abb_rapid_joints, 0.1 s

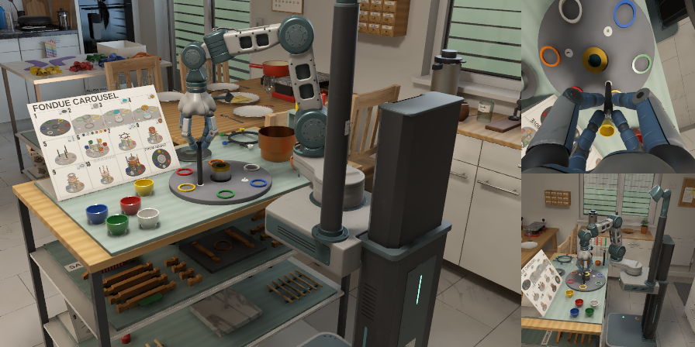R joints 18 -64 5 105 1 70 -64, 455 191 167, 0 0 -100, -34 94 0, 24, tips 0 -21 157, 21 0 157, 0 21 157, -21 0 157. Torso joints 587. Base. Camera -762 990 673, 70 -60 -39, -65 -76 1
MoveAbsJ [18.4,-64.5,5.1,104.9,0.7,70.1,-64.3], vmax, fine, tool0;
g_MoveTo 23.8;
Set_thumb [0.0,-21.4,157.1];
Set_index [21.3,0.0,157.2];
Set_middle [0.0,21.4,157.2];
Set_ring [-21.5,0.0,157.1];
Set_torso [587.5];
Set_base [0.0,0.0,0.0];

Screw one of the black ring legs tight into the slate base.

MoveAbsJ [20.1,-66.3,5.7,104.1,0.5,70.1,-93.3], vmax, fine, tool0;
g_MoveTo 15.8;
Set_thumb [0.0,-17.5,157.1];
Set_index [17.3,0.0,157.2];
Set_middle [0.0,17.4,157.2];
Set_ring [-17.5,0.0,157.1];
